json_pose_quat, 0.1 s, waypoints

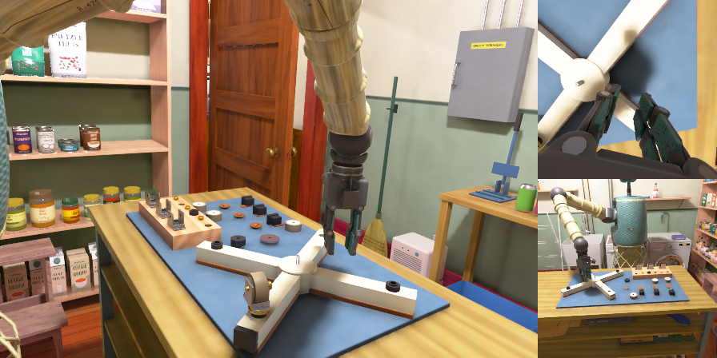R 774 -353 115, 0 -1 -100, 87 -50 0, 33. Base. Camera 205 -921 449, 54 81 -25, 84 -54 5
{"arm": {"position": [0.774, -0.353, 0.115], "rotation": [0.003, 0.866, 0.499, -0.001], "gripper": 0.033}, "base": [0.000, 0.000, 0.000]}

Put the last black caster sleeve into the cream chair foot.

{"arm": {"position": [0.765, -0.323, 0.116], "rotation": [0.000, 0.867, 0.499, -0.001], "gripper": 0.038}, "base": [0.000, 0.000, 0.001]}
